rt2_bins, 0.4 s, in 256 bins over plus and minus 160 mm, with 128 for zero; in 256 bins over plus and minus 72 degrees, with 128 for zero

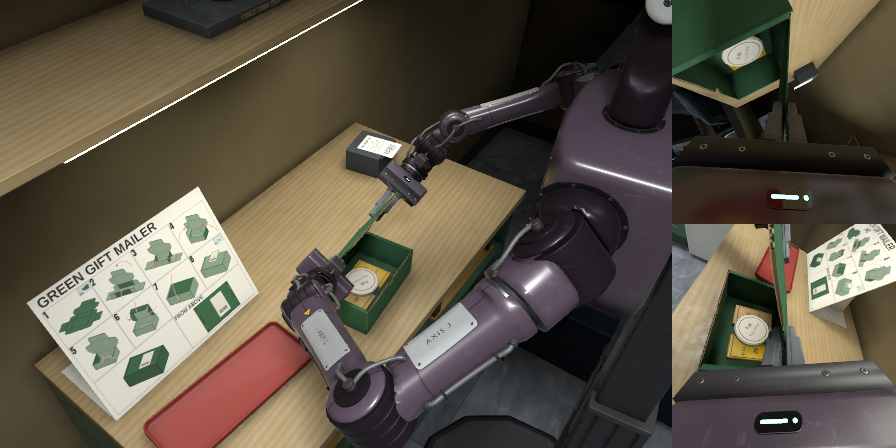R 496 -128 173, 26 84 -47, 87 1 50, 5. L 501 52 171, 23 -87 -44, 85 -4 53, 5. Base. Camera 64 793 1076, 37 -63 -68, -87 -50 -1

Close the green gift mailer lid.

0 109 129 113 126 100 128 255 110 129 113 127 99 128 255 128 128 128
